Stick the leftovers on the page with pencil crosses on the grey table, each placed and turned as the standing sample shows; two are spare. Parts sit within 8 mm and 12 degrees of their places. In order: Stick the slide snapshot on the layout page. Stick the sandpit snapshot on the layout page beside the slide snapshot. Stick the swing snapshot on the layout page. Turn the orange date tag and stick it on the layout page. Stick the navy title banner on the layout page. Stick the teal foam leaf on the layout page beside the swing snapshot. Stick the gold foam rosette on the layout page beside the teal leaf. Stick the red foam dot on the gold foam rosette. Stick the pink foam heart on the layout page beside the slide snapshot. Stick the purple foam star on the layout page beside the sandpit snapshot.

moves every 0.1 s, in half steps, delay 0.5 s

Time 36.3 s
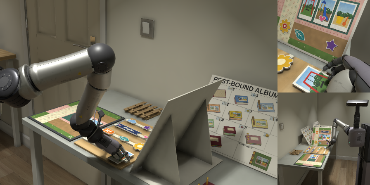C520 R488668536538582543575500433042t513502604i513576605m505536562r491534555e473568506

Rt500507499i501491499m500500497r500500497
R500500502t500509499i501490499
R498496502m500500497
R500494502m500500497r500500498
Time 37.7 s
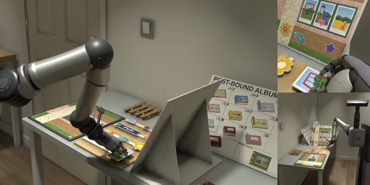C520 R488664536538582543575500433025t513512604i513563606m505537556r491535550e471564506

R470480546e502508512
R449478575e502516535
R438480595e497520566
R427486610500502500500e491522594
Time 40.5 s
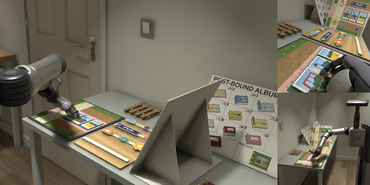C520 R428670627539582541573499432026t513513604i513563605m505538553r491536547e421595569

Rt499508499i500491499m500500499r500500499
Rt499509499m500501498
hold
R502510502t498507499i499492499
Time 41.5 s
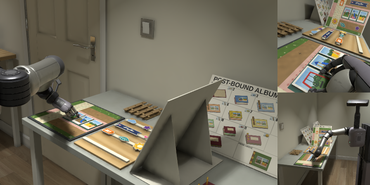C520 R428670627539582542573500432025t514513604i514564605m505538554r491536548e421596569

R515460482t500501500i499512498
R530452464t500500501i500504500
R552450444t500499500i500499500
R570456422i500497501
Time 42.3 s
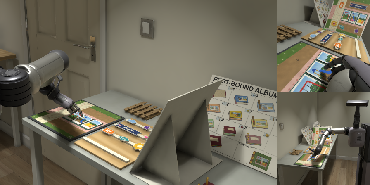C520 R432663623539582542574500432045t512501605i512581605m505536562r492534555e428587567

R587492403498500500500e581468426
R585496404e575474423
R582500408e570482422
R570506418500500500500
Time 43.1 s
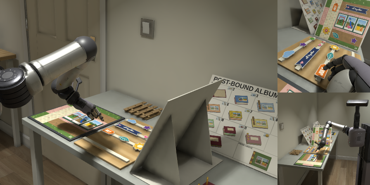C520 R461657592538582543574500433045t512500604i512579605m505536562r492534555e457571546

hold
hold
R507514509
R514530516500498498500
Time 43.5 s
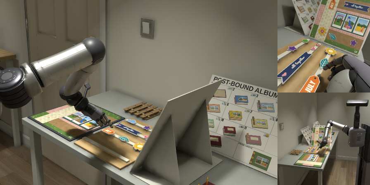C520 R469659583538582543574501433045t512500604i512579605m505536562r492534555e463571538

R517542521
R513540518
R506530511
R501518504
R498508500
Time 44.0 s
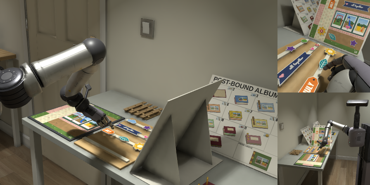C520 R470660583538582543574500433045t512500604i512579605m505536562r492534555e462572539

hold
hold
Rt500504500i500496500
Rt500512500i500488500
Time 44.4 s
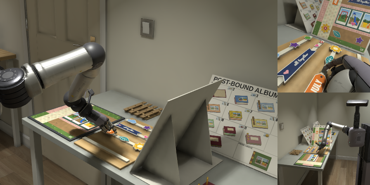C520 R473667586538582543575500434045t512500604i512579605m505536562r492534555e462576542

Rt500512500
Rt500511500i500489500
Rt500499500i501500500
Rt500505500i501494500m500500499r500500499
Rt500508499i501490499m500500497r500500497
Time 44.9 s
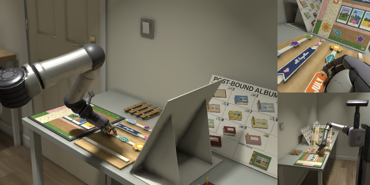C520 R473668586538582543575500434044t512501604i512578605m505536562r492534555e462577542

Rt500510499i501489499
R498496500t500510499i501490499m500500497
R498494500m500500497r500500498
R498488500r500500498
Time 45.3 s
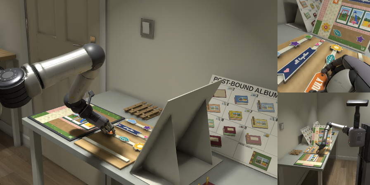C520 R473667586538582543575500434029t513511605i512568605m505536562r492534555e462576542

R498482500t500508499i500492499m500500497r500500498
R498478500t500505499i500495499r500500498
R498482500t500504499i500496499r500501498
Rr500501499
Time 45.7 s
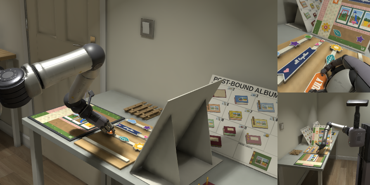C520 R473667586538582543575500434027t513512605i513565606m505537559r492534553e462576542

Rt500504500m500500501
Rt500505500i500495500
Rt500507500i500494500
Rt500508499i500493499m500501499r500501499
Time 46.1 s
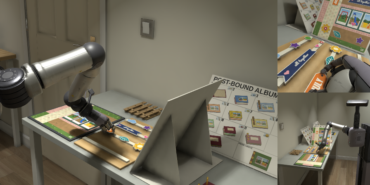C520 R473665586538582543575500434027t513512604i513565606m505537556r492534550e462574541

Rt500506499i501494499m500501498
Rt500504499i501496499m500500499
R496498499t500504500r500500501
Rt500505500m500500501r500499501
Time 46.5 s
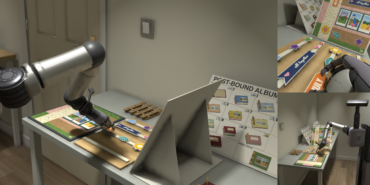C520 R473664586538582543575500434027t513511604i513565605m505537556r492535549e462574541

Rt500506500i500495500m500500501
Rt500507499i500494499
Rt500508499i500492499m500500499r500501499
Rt500509499i500491499m500500498r500501498
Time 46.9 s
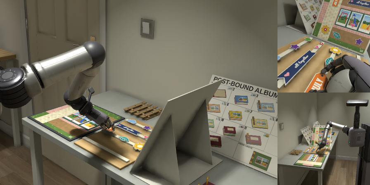C520 R473664586538582543575500434027t513511604i513565605m505537555r492536549e462574541

Rt500510499i501490499
R493494507500496500500m500501498
R482484523500490500500t500508499i501492499r500500499
R469478541500480500500t500505499i500495499
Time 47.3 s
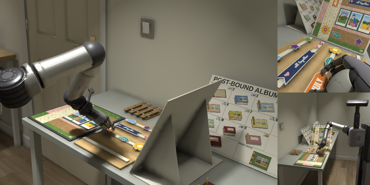C520 R472664586538582543575500434027t513512604i513565605m505537556r492535550e462574541

R461478554500468500500t500504500i500496500m500499501r500500501
R457484562500460500500m500499502r500499502
R457488564500454500500t500505500m500499503
R457490566500452500500
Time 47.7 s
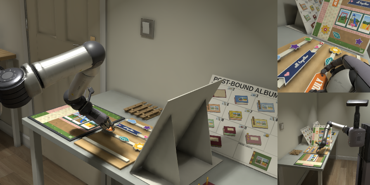C520 R472664586538582543576500434027t513512604i513565605m505538554r492536548e461574541

R456492568500452500500r500500501
R454494568500452500500
R454496568500452500500r500500501
R455498566500452500500
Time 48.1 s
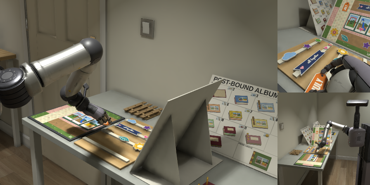C520 R466661595529582549586500449027t513512605i513565606m505537555r492535549e458572544

R456498568500454500500
R456500568500454500500i500495499
R456500568500454500500t500506499i500494499
R456502568500452500500t500505499i500495499
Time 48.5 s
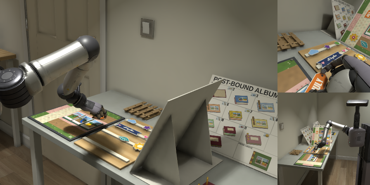C520 R459660607515582555597500474027t513512605i513565606m505537556r492535550e455570547

R456502568502452500500t500506499i501494499m500500499r500500499
R456504568502452500500t500507499i501493499
R457504566502454500500t500509499i501492499m500500498r500501498
R456506568500454500500t501510499i501491499
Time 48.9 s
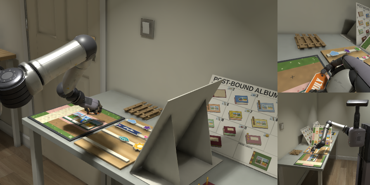C520 R451660619500582557600500501027t513512605i512565606m505537556r492535550e453571550

R456508568500454500500i501490499m500501498r500501498
R456510568500452500500
R457514566500452500500
R457518566500454500500
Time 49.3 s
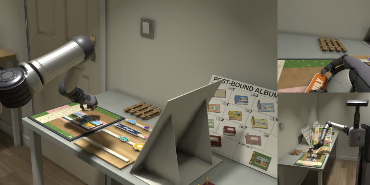C520 R443661630484582555596500528027t513512604i513565605m505537555r492535549e450573553

R459524564500454500500
R465528555502464500500
R473532538502478500500
R484530522
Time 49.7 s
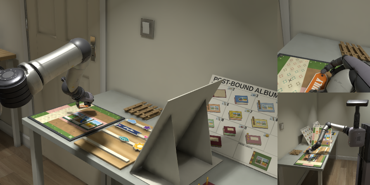C520 R436663642470582548585500553027t513512604i513565606m505538553r492536547e447577557

R492524509t500507500i500494499
R495518503t500504500i500496499m500500501r500500501
R498516500500500500500m500499502r500499502
R498516500t500506499i500496499
